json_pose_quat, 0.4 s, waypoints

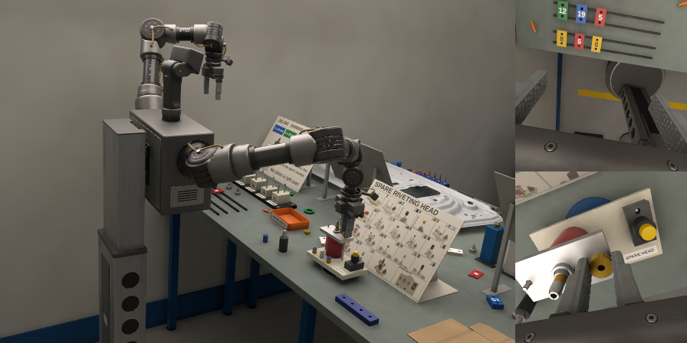R 545 -385 147, 0 0 -100, -6 -100 0, 23. L 390 420 461, 0 0 -100, 0 -100 0, 110. Base. Camera -650 -1840 961, 47 82 -32, 88 -47 7
{"right": {"position": [0.545, -0.385, 0.147], "rotation": [0.001, 1.000, -0.028, 0.000], "gripper": 0.023}, "left": {"position": [0.390, 0.420, 0.461], "rotation": [0.001, 1.000, 0.000, 0.000], "gripper": 0.110}, "base": [0.000, 0.000, 0.000]}

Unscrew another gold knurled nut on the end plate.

{"right": {"position": [0.544, -0.386, 0.148], "rotation": [0.001, 0.903, 0.430, 0.000], "gripper": 0.018}, "left": {"position": [0.389, 0.419, 0.462], "rotation": [0.001, 1.000, 0.000, 0.001]}}
